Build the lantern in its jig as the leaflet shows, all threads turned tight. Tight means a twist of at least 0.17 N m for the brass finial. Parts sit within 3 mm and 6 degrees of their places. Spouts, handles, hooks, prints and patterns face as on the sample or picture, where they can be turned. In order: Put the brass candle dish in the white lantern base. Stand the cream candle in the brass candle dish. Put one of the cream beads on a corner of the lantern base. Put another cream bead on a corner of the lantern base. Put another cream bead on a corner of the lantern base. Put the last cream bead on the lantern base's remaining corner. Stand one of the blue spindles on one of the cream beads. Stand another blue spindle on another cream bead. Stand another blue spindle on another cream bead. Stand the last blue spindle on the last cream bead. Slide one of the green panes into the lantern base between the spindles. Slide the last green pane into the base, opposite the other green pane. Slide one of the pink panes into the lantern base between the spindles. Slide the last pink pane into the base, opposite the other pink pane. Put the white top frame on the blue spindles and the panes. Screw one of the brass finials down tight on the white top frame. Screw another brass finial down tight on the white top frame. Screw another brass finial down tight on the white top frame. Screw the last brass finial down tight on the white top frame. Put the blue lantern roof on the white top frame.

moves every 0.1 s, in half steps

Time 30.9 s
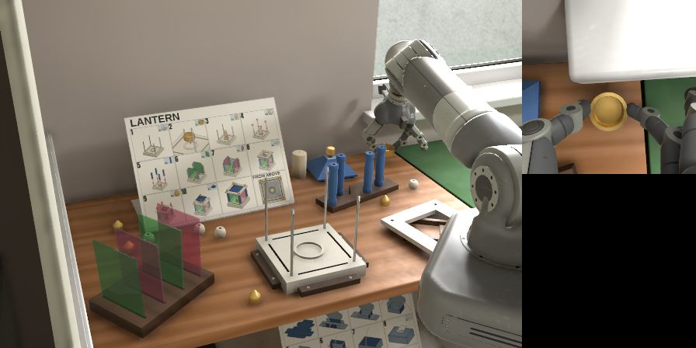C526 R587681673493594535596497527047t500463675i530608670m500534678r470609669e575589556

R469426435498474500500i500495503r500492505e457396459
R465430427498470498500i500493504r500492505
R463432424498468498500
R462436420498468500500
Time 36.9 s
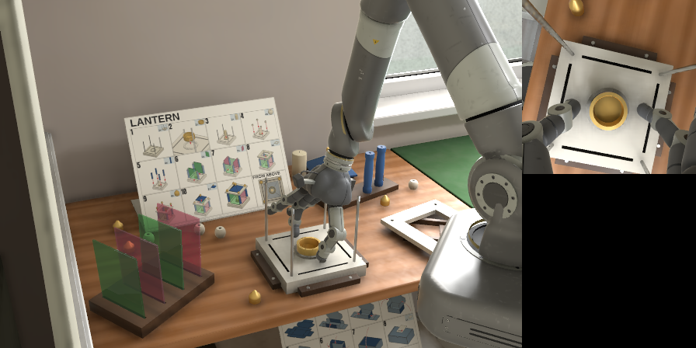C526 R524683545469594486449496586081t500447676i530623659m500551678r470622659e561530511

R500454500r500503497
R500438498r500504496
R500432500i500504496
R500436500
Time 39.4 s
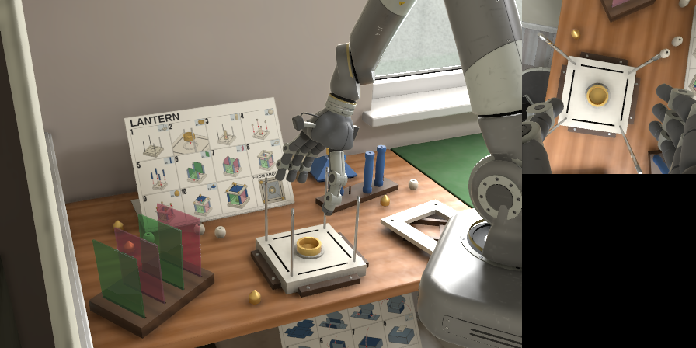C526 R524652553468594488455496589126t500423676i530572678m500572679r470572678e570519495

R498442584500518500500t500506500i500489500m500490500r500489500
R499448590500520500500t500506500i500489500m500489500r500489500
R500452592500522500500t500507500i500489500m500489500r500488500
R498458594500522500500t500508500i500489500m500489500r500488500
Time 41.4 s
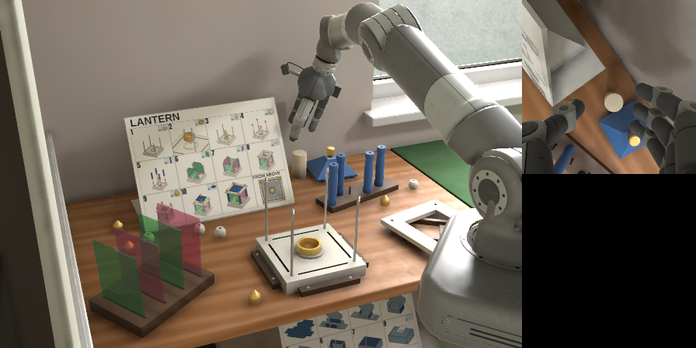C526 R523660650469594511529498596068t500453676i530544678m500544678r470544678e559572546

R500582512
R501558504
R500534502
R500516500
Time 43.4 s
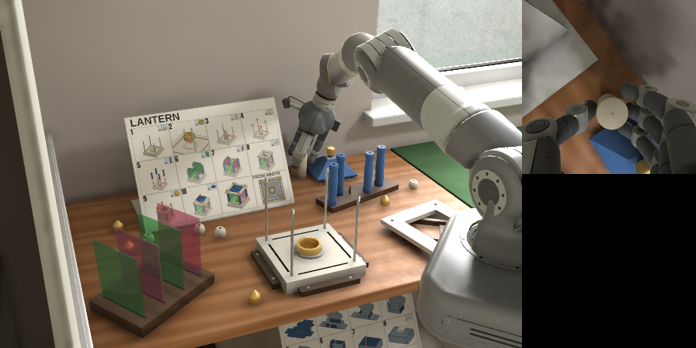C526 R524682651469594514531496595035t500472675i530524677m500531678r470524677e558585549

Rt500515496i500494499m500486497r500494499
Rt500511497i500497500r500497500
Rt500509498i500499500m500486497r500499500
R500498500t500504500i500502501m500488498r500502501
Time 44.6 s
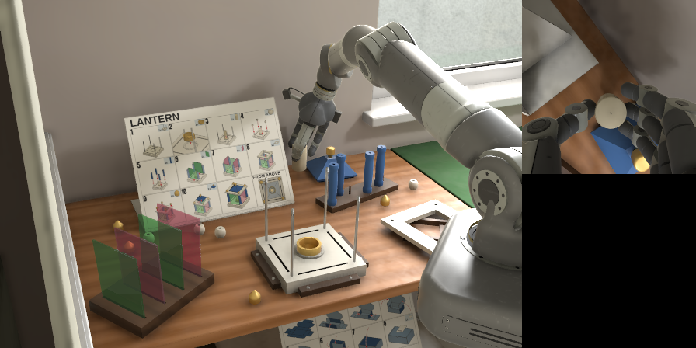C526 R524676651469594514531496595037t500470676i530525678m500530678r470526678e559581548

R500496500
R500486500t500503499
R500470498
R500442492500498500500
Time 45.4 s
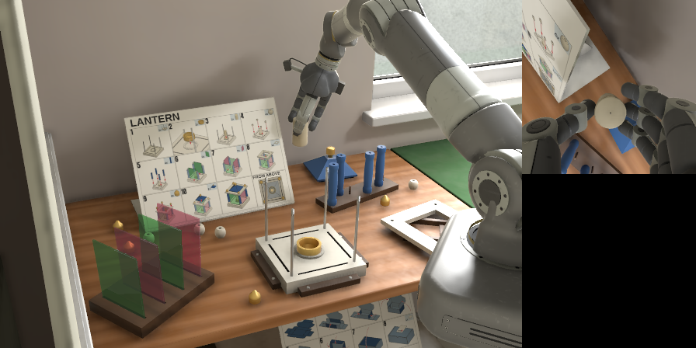C526 R524651643467594512524496597036t500470676i530525678m500530679r470525678e558564541

R501424420498482498500
R501436410498480498500e498416435
R499446402498478498500t500503499m500495499r500501500
R500456396498476498500
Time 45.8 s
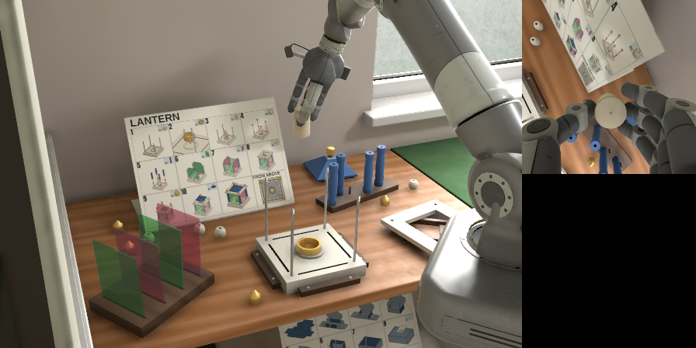C526 R524638623466594507509496599037t500470676i530525678m500530679r470525678e559544527

R502464396498474498500
R502472394498474498500
R499482390496474499500m500494498
R499490388496474499500
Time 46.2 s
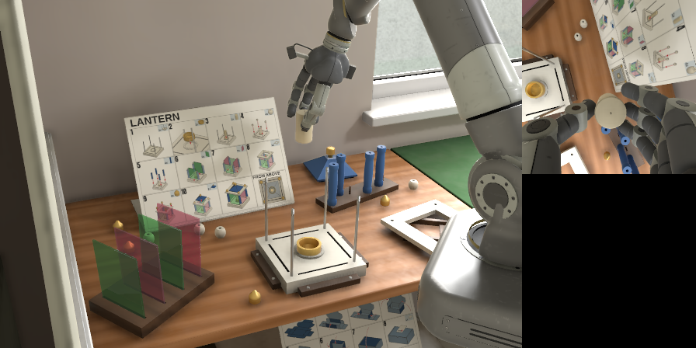C526 R524633599466594500490496599037t500470676i530525678m500530679r470526678e564530512

R501496392498474498500t500504499r500499500
R501504390498474498500i500499500
R501512390498474498500t500505499
R499522392498474498500m500493499r500499500
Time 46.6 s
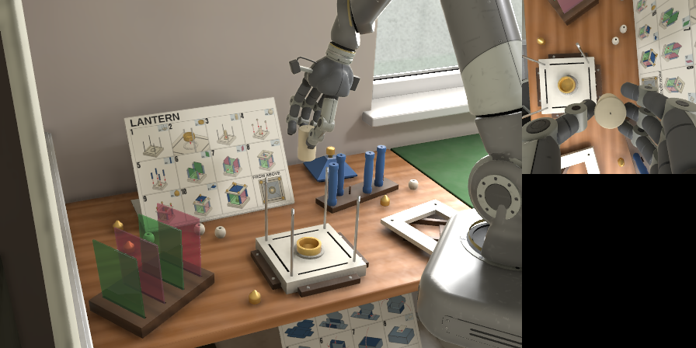C526 R524634575467594494472496596036t500470676i530524678m500530678r470525678e570521498

R500532394498474498500
R499544398498476498500m500494499
R500556406498478500500t500504499
R500570418498480500500t500503499r500501500
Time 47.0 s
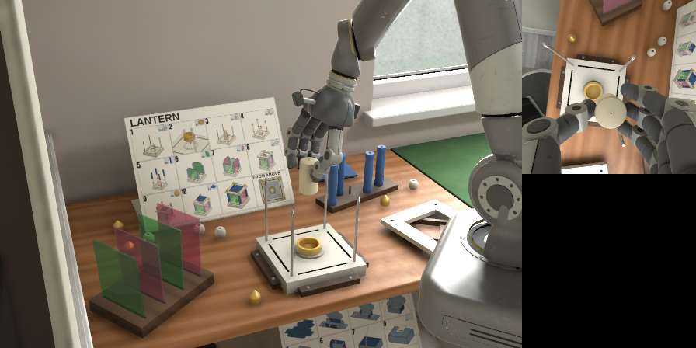C526 R524645554468594488455497589036t500470676i530524677m500530679r470524678e573517491

R501582435498484498500i500501500m500495498
R499588453500490498500t500502499
R501586471500494500500m500495499
R502564487t500504499m500494499
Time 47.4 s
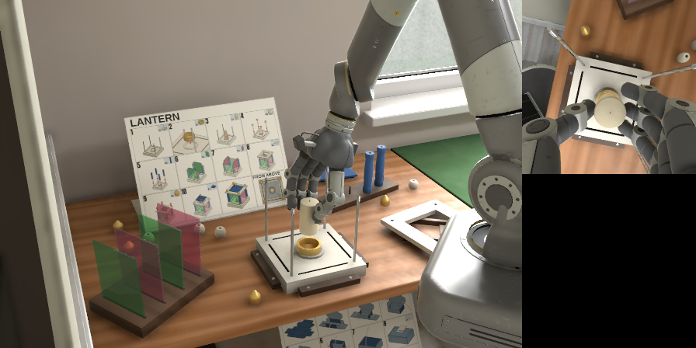C526 R524664544470594485449498586037t500470676i530525678m500530678r470525678e568520497

R502538498t500507499i500498500m500493499r500499500
R502516500t500508498m500492498r500498499
hold
Rt500505498m500493498r500499500
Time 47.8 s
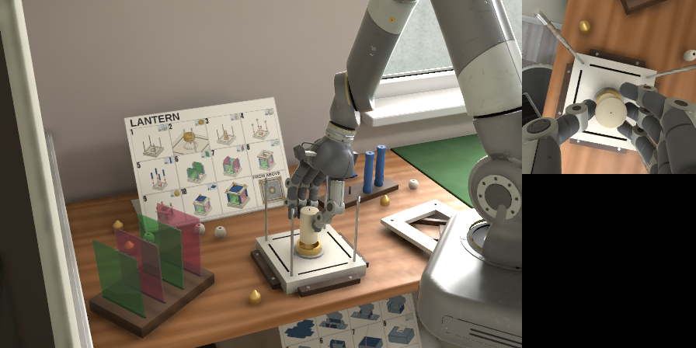C526 R524667544470594485449497586036t500471676i530523677m500530679r470524677e566522500

Rt500504499i500501500
Rt500502499m500494498r500501500
Rr500501500
R500500500t500502500m500494499
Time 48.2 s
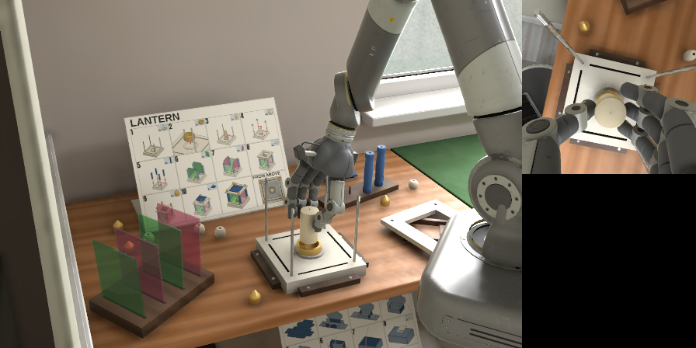C526 R524667544470594485449497586037t500470676i530524678m500530678r470525677e566522500

R500504500502500500500t500504499m500493498
R500510502502500502500t500507498i500499499m500492498r500499500
R500512502502500502500
R502512502i500499500
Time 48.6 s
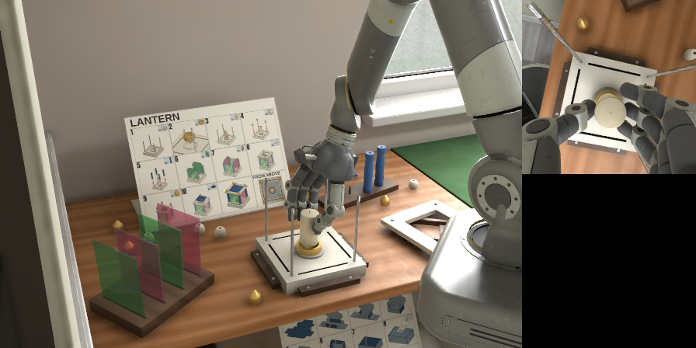C526 R524669545469594486449496586036t500470676i530523677m500529678r470524677e566523501

R500510500
R500510500
R500512502
R500514500
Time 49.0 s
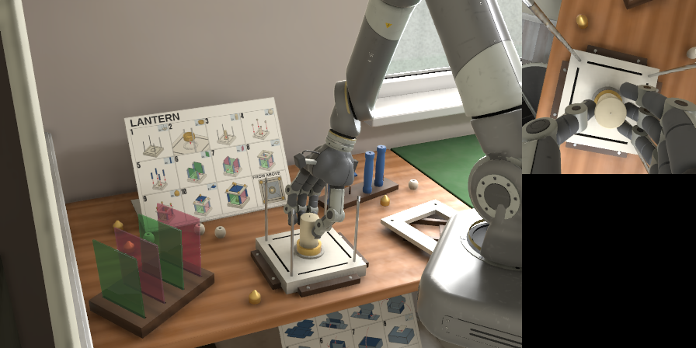C526 R525672545469594487449496586036t500470676i530523677m500530678r470524677e565524503

R500512500
R500510500
R500506500t500506499m500493499
Rt500505499
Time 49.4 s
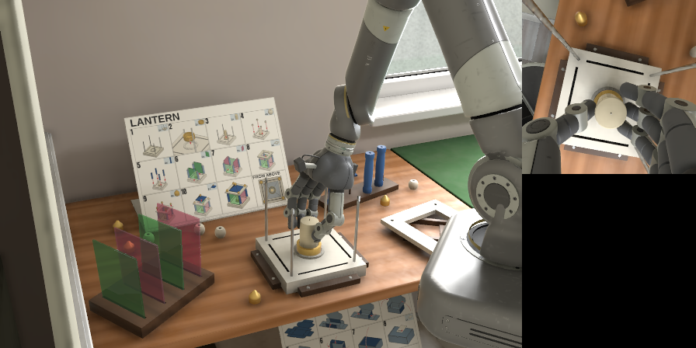C526 R525674545469594487449496586036t500471676i530523677m500530679r470524677e564525504

hold
Rm500493498
Rt500503499m500495499
Rt500501500m500498500
R500498500t500499500i500501500m500501500r500501500
Rt500498500i500503500m500502500r500503500
R500502500t500497500i500504500m500503500r500504500
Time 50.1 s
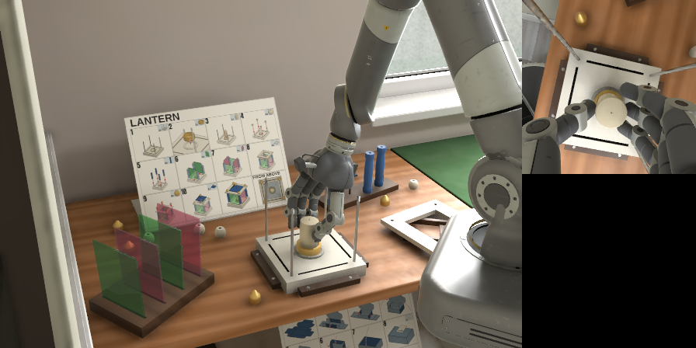C526 R525673545469594487449496586039t500470676i530524677m500532679r470524677e564525504

Rt500495500i500505500m500504500r500505500
R500500500t500488500i500514501m500511500r500513501
Rt500486500i500517501m500512499r500516501
Ri500515500m500509499r500514500
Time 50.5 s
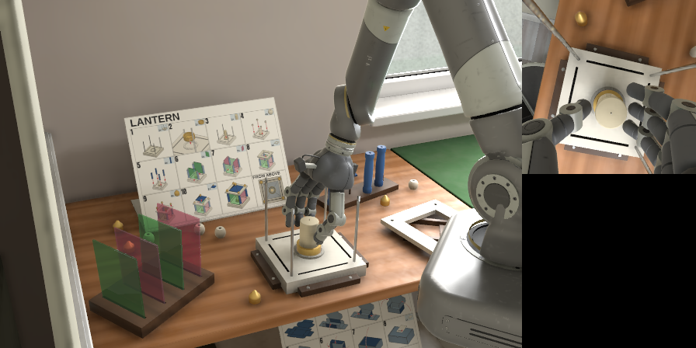C526 R525674545469594487449496586057t500460676i530536678m500541679r470536678e564525504

Rr500508500
Ri500504500r500504500
hold
R500494500
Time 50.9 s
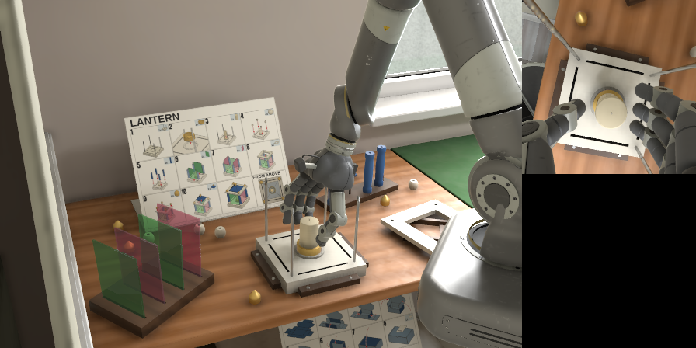C526 R525674545469594487449496586067t500454676i530544678m500545678r470544678e564525504

R500482500
R500462500
R500442500
R500440500
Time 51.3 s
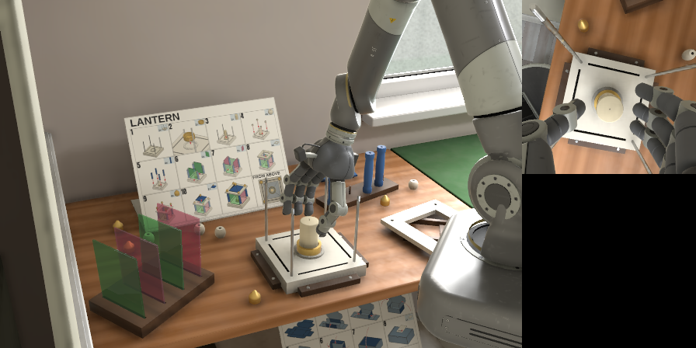C526 R525666545469594487449495586067t500454676i530545678m500545678r470544678e567521499

R500454500
R500474500
hold
hold
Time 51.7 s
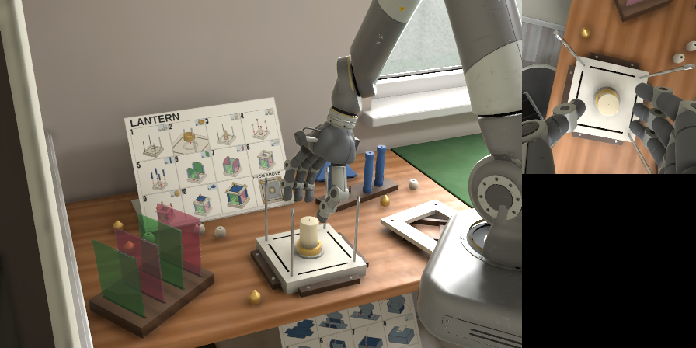C526 R525659545469594487449495586067t500454676i530545678m500545678r470544678e570519494

hold
Rt500497501i500504501m500502501r500505501
Rt500486504i500518501m500513503r500519502
Rt500469504i500554495m500529503r500554495
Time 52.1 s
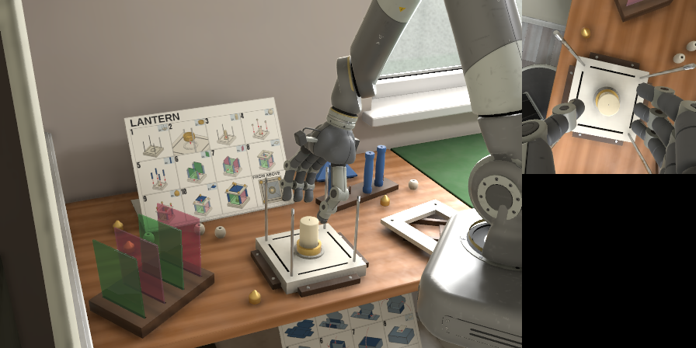C526 R525659545469594487449496586074t500451677i530549679m500548679r470550679e570519494

Rt500459500i500564486m500539500r500563486
Rt500464496i500552484m500533497r500551484
Rt500479495i500527486r500528486
Rt500491497i500514490r500514491
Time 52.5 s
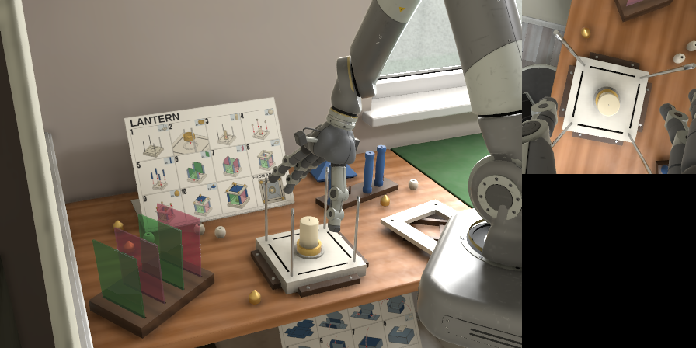C526 R525659545469594487449496586152t500411677i530614665m500588679r470614666e570519495

Ri500510491r500511491
hold
R498494500500502500500t500507500i500505496m500492500
R494484503502504500500t500512500m500489500
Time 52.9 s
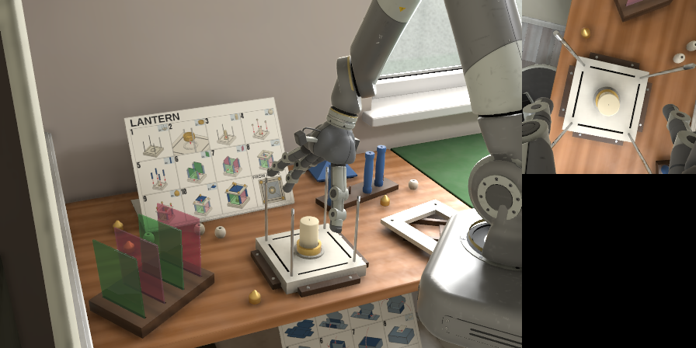C526 R524659545469594487450496586152t500409676i530624657m500588679r470624657e570519494

R487470507502510498500m500489499
R479458508501518496500t500509499m500490499
R472450514501524496500t500507499m500490499
R466450515501526494500t500507500m500488500
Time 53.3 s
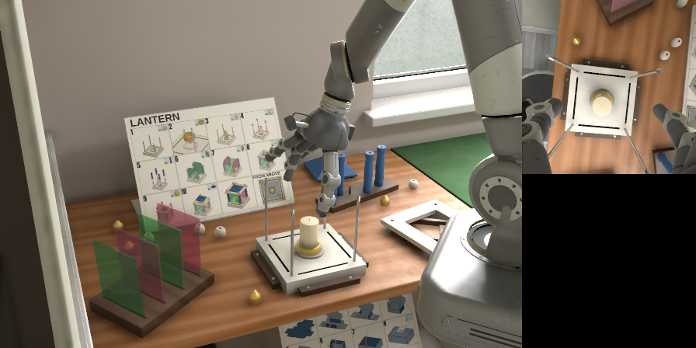C526 R520650547470595492461496592128t500422676i530625657m500573678r470624657e572516488

R465456517501528494500t500507500m500488500
R463464517503530493500t500507499m500487500
R463474517503530493500t500507499m500488500
R463484517501530494500t500508499m500488500
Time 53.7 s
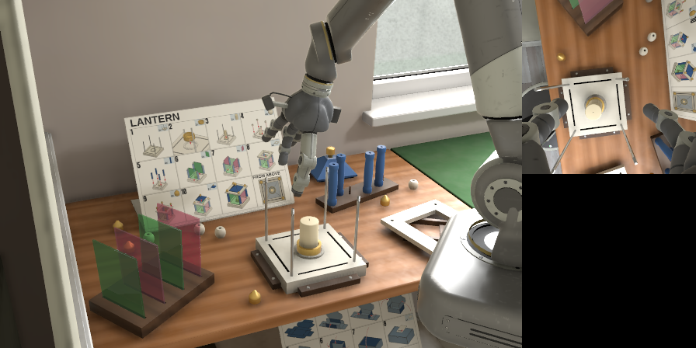C526 R512642551474597499482496598105t500430676i530625657m500558678r470625657e571516484

R463494519500532492500t500508500m500488499
R463502517500532492500t500509500m500488494
R463508517499530494500t500510500m500488489
R463514517499530494500t500510500m500487484e449520502
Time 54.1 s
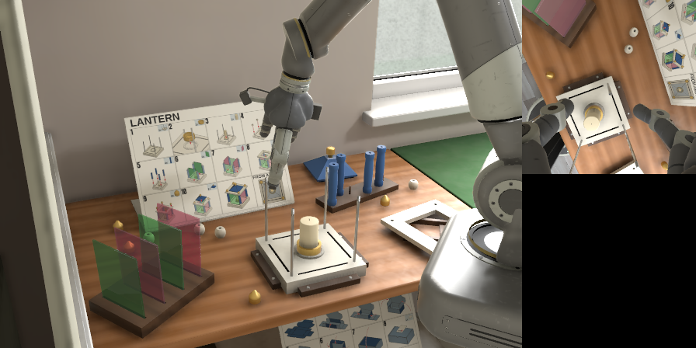C526 R505642554479598504503497600084t500438676i530625657m500545675r470625657e563518484

R463520519499530494500t500510500m500495492
R463528517499530494500t500510500m500496493
R465534519499530494500t500512493
R463538519499530494500t500512489
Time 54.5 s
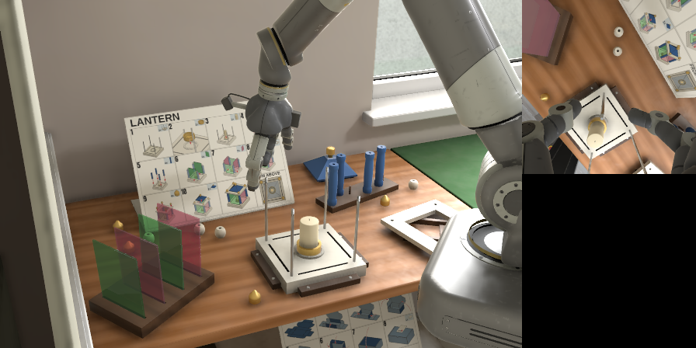C526 R497647559485599506526498597063t500449676i530625657m500535662r470625657e550525486

R463542517497532494500t500512485
R463546517497532494500t500509492i500499501m500498499
R463552519497530494500t500506501i500495504m500491497r500496504
R463556519497530496500t500499501i500500501m500501500r500501500
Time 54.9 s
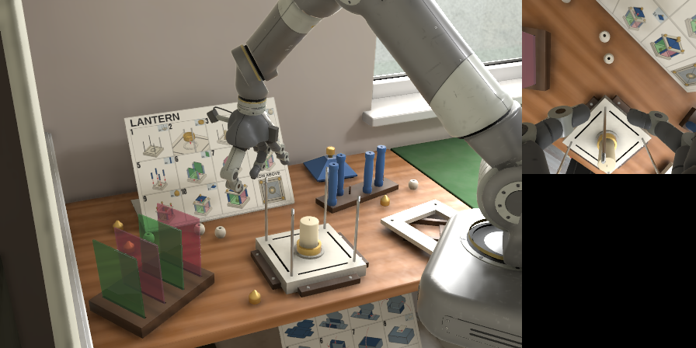C526 R488658563493600506551499586045t500464663i530624658m500532660r470624657e536535489

R463560519497530496500t500500496i500501499m500502501
R465562519497530496500t500499495m500505501r500501499
R465566519495530497500
R465568519495530497500t500499499r500501499
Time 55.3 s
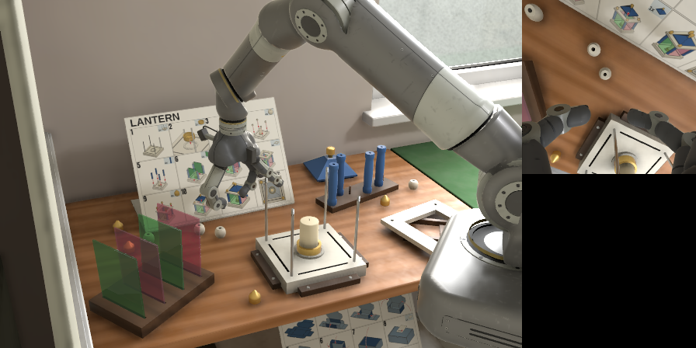C526 R480672567497600503570499572047t500464659i530624657m500534660r470623659e524549493

R467566519495528497500t500500499r500502498
R471562516498524498500
R478550510498518500500t500500499
R485534507498512500500r500503497
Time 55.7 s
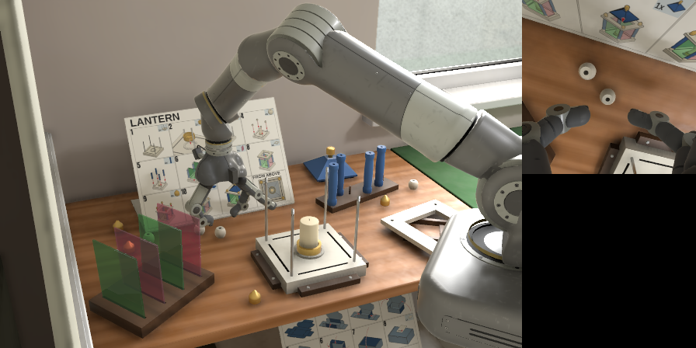C526 R474685571500600501582500558047t500464658i530624657m500534660r470622659e517564498

R493518505500508500500
hold
hold
hold
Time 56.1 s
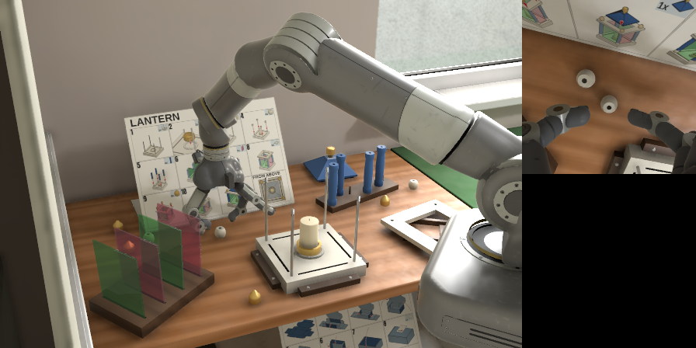C526 R473688571500600500584500554047t500464658i530624657m500534660r470622659e516567499

R500500500
R500502500t500503500m500496500r500502498
R500508502t500511500m500488500
R500516502
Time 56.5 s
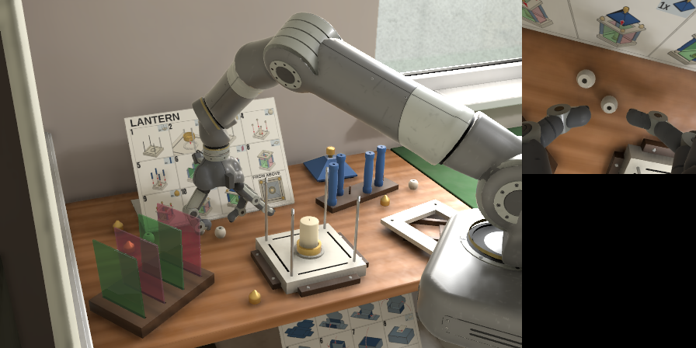C526 R473688571500600500584500555045t500465658i530624657m500533660r470622659e515567499

R503528504498500500500t500512500m500488500
R503536504t500501499i500499501m500499499
R503532504t500501498i500494505m500497498r500499500
R502522502t500501500i500501500m500497500r500503497
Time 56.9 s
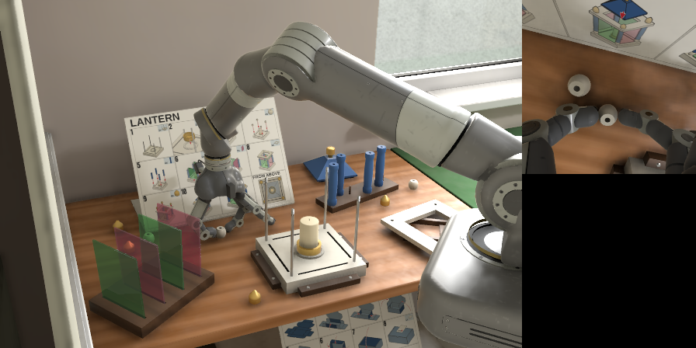C526 R473695572500600499584500555025t500474658i530623658m500522659r470621661e515571501

R502510500
Rt500499500m500501501
Rt500501499i500499501m500499499r500503497
Ri500493506m500497498r500499501
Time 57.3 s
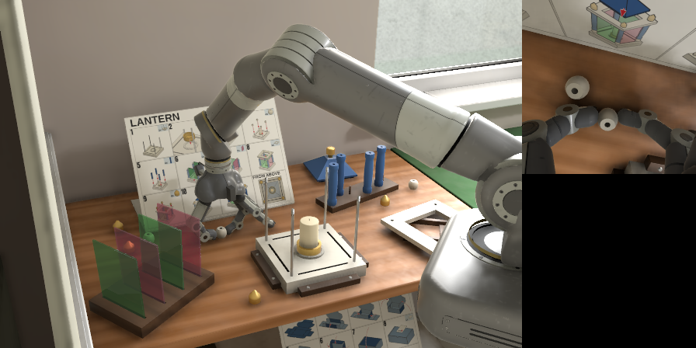C526 R473696572500600500584500555023t500474657i530624657m500521660r470620661e514572502

Rt500502499r500495504
Rt500503500i500492506m500496499r500494505
Rt500503499i500492506r500493505
Ri500492506m500496499r500493505
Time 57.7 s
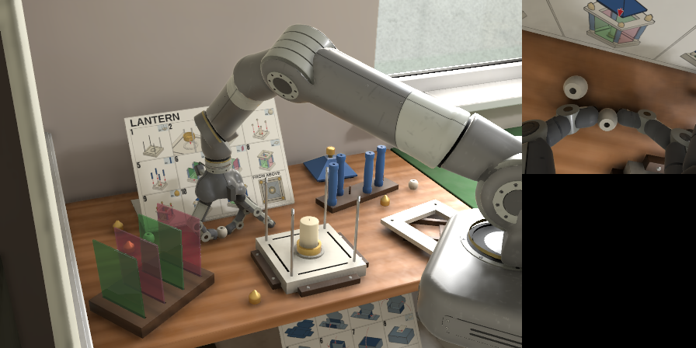C526 R474696572501600500584499555021t500475658i530618662m500520659r470618663e514572501

Rt500503499i500492506r500493505
Ri500492506r500492506
R497502496
R497492496
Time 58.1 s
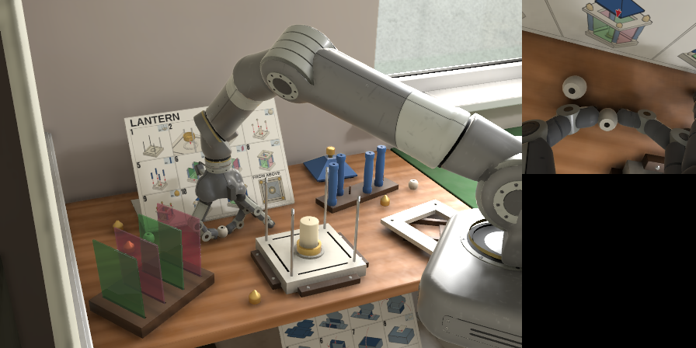C526 R474696573501600501584498555021t500475658i530615665m500520659r470616665e514572501

R497476496t500503499i500492505
R500450498i500492505
R504424497t500502499m500497499r500499500
R509406494498498502500r500502498
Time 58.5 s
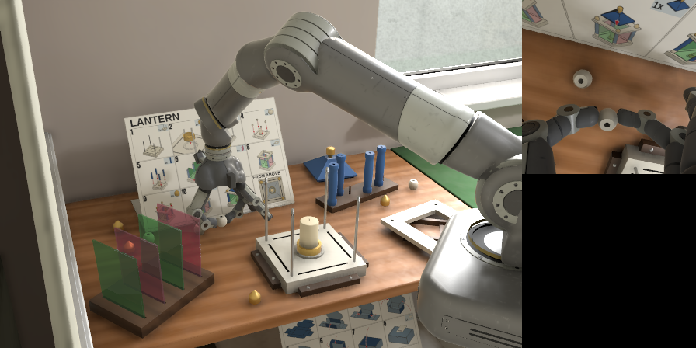C526 R474686572500600500584500555021t500476658i530607670m500520659r470609669e517565499

R514398489498494500500i500501499
R522398488500492498500i500503498r500499500
R529400482500490498500
R536404477498486500500t500503499i500501500m500496499r500497502
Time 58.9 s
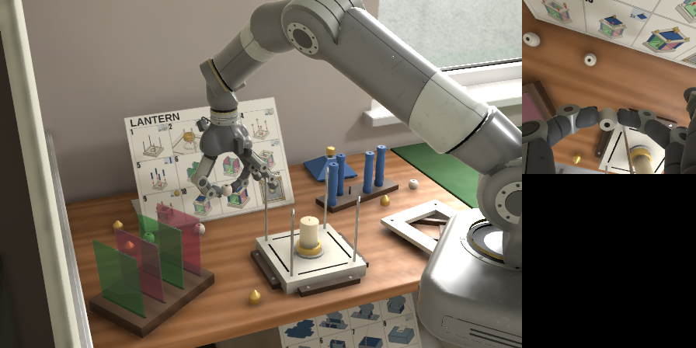C526 R478664569499600500581501559021t500476658i530608669m500520659r470609669e524550493

R544408473496484501500i500498501r500497502
R555418467496480499500i500495503m500495498r500495503
R561432460498478498500i500496502r500494503
R565460457498476498500i500495502r500495503
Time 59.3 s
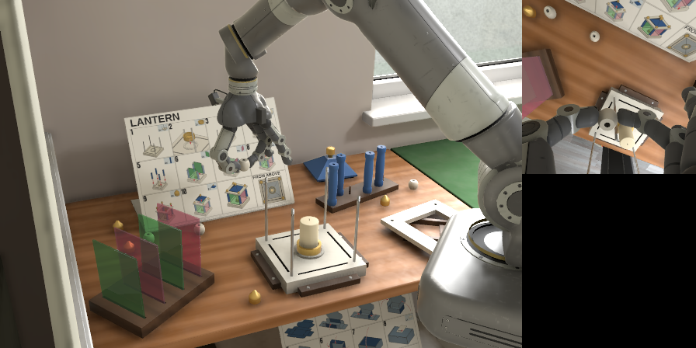C526 R490646562498600499571502570021t500476658i530605671m500520660r470604671e537534486

R563490459496478499500i500496502r500496502
R544512473496484499500
R518520488
R505516495500498498500
